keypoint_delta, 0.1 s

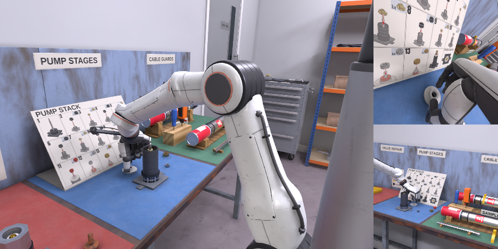R -222 459 872, -2 100 4, -5 -4 100, 20, tips 24 38 154, 24 96 156, 9 61 105, -14 57 94, -30 56 85. Camera 1281, 1 30 96, 100 -3 0

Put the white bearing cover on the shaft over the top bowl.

R502504503498500505499501494t501505499i501495498m500500498r500501497l500500498
